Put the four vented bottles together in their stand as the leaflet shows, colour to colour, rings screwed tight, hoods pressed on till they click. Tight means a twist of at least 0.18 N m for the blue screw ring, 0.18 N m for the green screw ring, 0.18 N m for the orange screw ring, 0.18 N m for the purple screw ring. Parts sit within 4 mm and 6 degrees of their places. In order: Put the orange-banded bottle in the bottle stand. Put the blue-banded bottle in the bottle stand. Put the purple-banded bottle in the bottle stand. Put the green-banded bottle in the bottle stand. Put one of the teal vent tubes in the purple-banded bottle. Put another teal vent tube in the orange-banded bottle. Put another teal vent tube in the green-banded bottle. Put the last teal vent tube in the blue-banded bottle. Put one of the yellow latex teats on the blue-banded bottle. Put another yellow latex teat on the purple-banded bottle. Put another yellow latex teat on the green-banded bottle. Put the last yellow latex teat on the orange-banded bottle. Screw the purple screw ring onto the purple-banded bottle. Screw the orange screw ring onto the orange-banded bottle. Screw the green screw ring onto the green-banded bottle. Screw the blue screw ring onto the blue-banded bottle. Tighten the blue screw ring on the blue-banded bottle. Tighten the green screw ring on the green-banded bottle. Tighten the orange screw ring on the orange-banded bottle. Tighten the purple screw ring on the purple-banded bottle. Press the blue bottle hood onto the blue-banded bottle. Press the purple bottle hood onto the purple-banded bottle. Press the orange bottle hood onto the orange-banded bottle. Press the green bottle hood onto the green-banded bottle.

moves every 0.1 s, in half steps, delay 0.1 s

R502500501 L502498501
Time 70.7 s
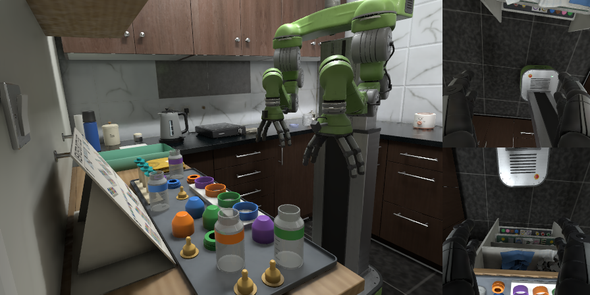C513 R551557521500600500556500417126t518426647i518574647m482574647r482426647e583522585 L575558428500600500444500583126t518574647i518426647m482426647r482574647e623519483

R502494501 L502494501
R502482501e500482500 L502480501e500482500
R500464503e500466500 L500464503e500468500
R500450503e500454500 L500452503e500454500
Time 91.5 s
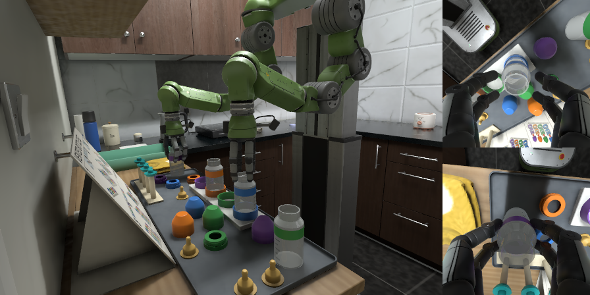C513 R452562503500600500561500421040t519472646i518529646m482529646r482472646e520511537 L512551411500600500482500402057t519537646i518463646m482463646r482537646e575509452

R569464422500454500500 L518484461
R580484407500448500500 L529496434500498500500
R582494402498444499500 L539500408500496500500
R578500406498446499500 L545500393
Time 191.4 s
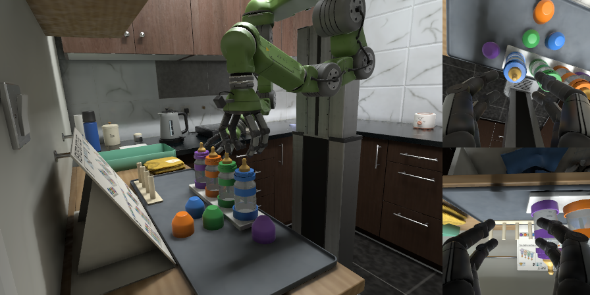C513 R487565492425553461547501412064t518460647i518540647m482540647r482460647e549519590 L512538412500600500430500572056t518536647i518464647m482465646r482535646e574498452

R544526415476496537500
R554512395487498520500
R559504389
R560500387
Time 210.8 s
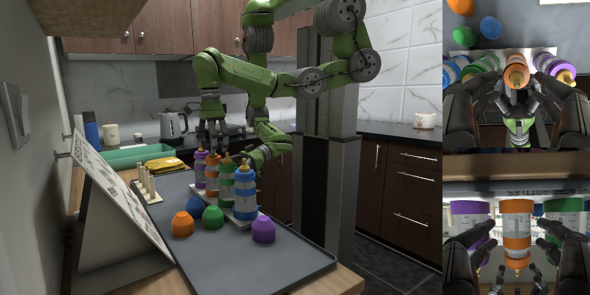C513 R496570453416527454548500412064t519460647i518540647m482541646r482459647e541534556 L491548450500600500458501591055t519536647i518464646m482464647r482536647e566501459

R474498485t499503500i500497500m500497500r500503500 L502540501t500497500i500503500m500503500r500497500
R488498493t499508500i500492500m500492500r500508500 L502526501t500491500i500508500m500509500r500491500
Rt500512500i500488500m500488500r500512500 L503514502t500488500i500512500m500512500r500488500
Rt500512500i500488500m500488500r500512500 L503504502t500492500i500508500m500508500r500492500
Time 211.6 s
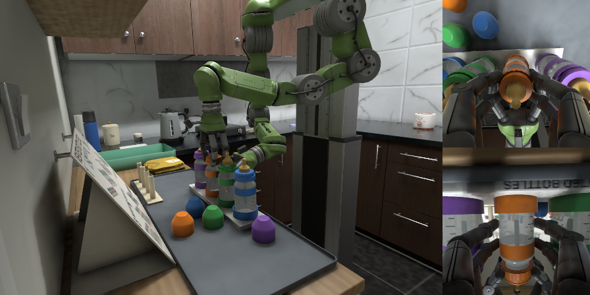C513 R492570451416528454548500412049t518468646i518533646m482533646r482468646e542535555 L491555450500600500458500591039t519527646i518471646m482474646r482526646e567505459

Ri500467488m500467489r500532489 L502500501500508500500t499486495i500523493m500519494r500480493
Ri500468489m500468490 L502500501500546500500
L502500501500586500500
L502500501500606500500t499483494i500526491m500522492r500477491
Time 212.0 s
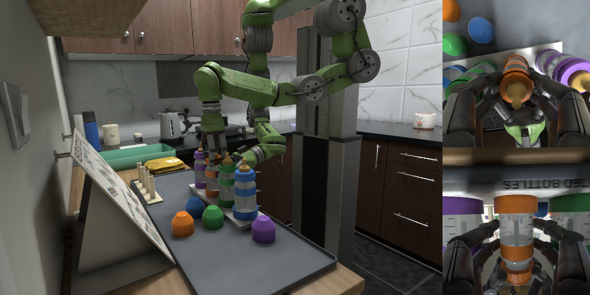C513 R492570451416528454548500412047t518469646i518532646m482532646r482469646e542535554 L491555450500600500488500599039t519527646i518471646m482474646r482526646e567506459

L502500501500610500500t499481493i500529489m500525491r500474490
R502498501 L502500501500612500500t499479492i500532487m500528489r500471488
L502500501500612500500
Re500498500 L502500501500612500500e493522499
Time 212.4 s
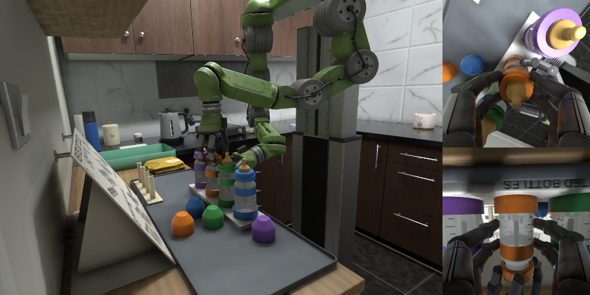C513 R492570451416528454548500412047t518469646i518532646m482532646r482469646e542535555 L491555450500600500563500577038t519526646i518472646m482474646r482525646e567509459

L502500501500612500500
L502500501501612498500
L502500501501612498500
L502500501500612500500
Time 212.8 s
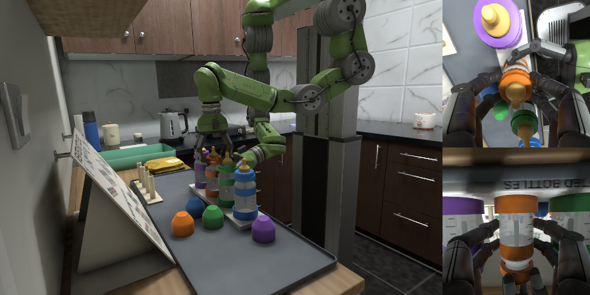C513 R492570451416527454548500412047t518469646i518532646m482532646r482469646e542534555 L491555450500600500600500497038t519526646i518472646m482474646r482525646e565513459

L503500502500610500500
L503500502500612500500
L502500501500612500500e496504499
L502500501500612500500
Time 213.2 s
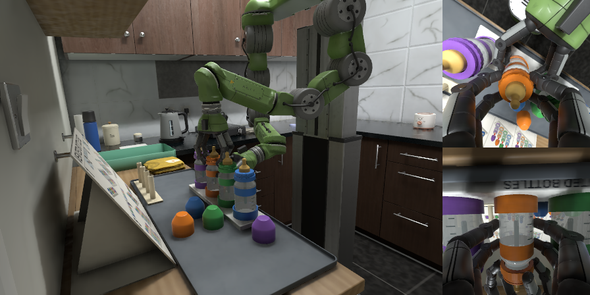C513 R492570451416527454548500412047t518469646i518532646m482532646r482469646e542534555 L491555450500600500574500433038t519526646i518472646m482474646r482525646e565515459

Re501500498 L503500502498610499500e500496500
L503500502498610499500
L503500502500612500500e498498499
L503500502500612500500
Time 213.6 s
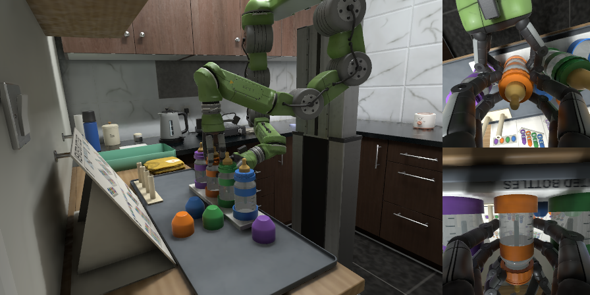C513 R492570451416527454548500412047t518469646i518532646m482532646r482469646e542534555 L491555450500600500502500400038t519526646i518472646m482474646r482525646e565515459

Re501500498 L503500500500610500500e500498500
L503500500500596500500
L504500501500578500500e500500500
Rt500520494i500465487m500466488r500529491 L503500502500560500500
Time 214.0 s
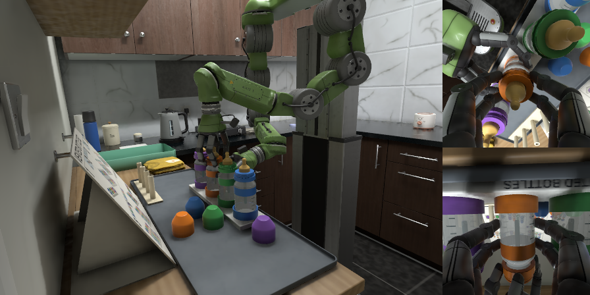C513 R492570451415527455546500411048t518471645i518535647m482535647r482470645e542534554 L491556450500600500440500420038t520526646i518472646m482476645r482525646e565515459

L503500502500546500500i501532487m501525490r501472489
Re501502508 L502500501500528500500e502496501
hold
hold
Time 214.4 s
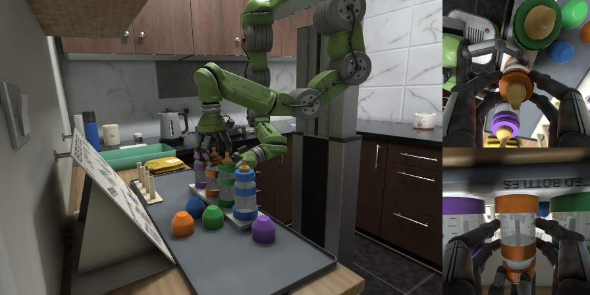C513 R492570451414527457545500411049t519470645i518535647m482535647r482470645e542534553 L491556450500600500426500433038t521526646i518472646m482476645r482525646e565515459

hold
Li501532488m501525491r501472489
Li501532488m501525491r501472489
R503500500 Li501532488m502525491r502472489
Li502532488m502525491r502472489
Li502532488m502525491r502472489
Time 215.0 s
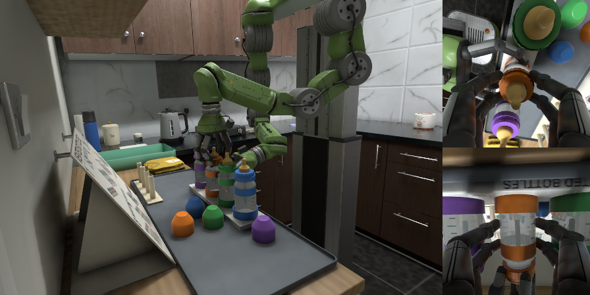C513 R492570451414527456546500411049t519470645i518535647m482535647r482470645e542534553 L491556450500600500426500433038t521526646i518472646m482476645r482525646e565515459

R503498500t500520495m501464487r501529492 Li502532488m502525491r502472489
Li502532487m502525490r502472489
Ri501462485m501464486 Li502532487m502525490r502472489
Rt500511498i500480495m500481495r500515497 L503498502t499489497i501517495m501513496r501485496
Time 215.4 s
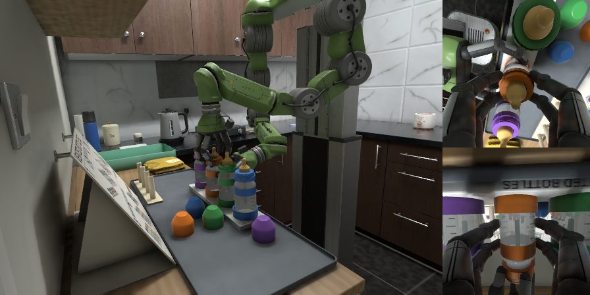C513 R492570451415527456546500411049t519469646i518535647m482535647r482469646e542534553 L491556450500600500426500433038t521526646i518472646m482476645r482525646e565515459

R504500501t500501500i500501500m500501500r500501500 L503496502t500501500i500500501m500501500r500499500
Rt500500499r500499500 Li500499500m500499500r500501500
Rt500499499i500502500m500502500 Lt499501500i500499500m500498500r500501500
R508500503t500499500i500502500m500502500r500499500 L503490500t499501500i500499500m500498500r500501500
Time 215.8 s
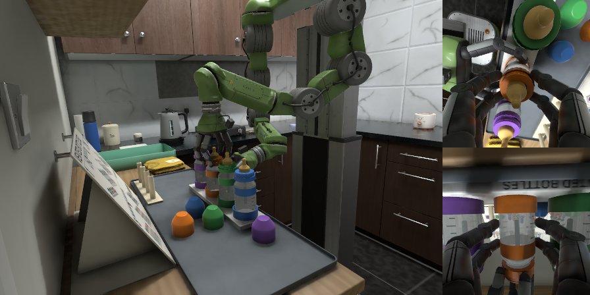C513 R493570451415527454547500412054t519467645i518537647m482537647r482466646e542534554 L491555450500600500425500434043t521529646i518470646m482474646r482528646e565515459

R517498508t500498500i500503500m500503500r500499500 L501476498t499502500i500498500m500497500r500502500
R529498515t500493501i500504500m500505500r500494501e499502507 L500452500499496502500t499507500i500493500m500491500r500508500e497458500
R543500526m500503500r500493501e492498519 L499426504500484500500t498508500i500492500m500490500r500510500e497428500
R547500527i500501499r500495500e491496518 L498424509500458500500t498505500i500496500m500493500r500507500e496422502
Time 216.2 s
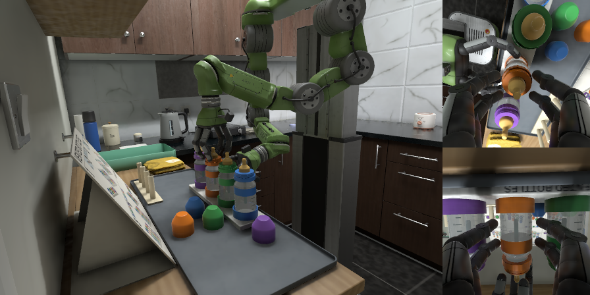C513 R498570454416527454548500412063t519461646i518540647m482541647r482462647e541534557 L491546450500600500428500431054t520535646i518465646m482467646r482534646e565507459

R536500523m500500499r500498500e494500508 L496444515500426500500t499501500r500503500e493442502
R518498516e494500511 L494470518498402499500i500501500e492462504
R501500518e495498519 L491488515501390498500e490478503
R485500532e494494533 L489496517500388500500t499499500e490490503
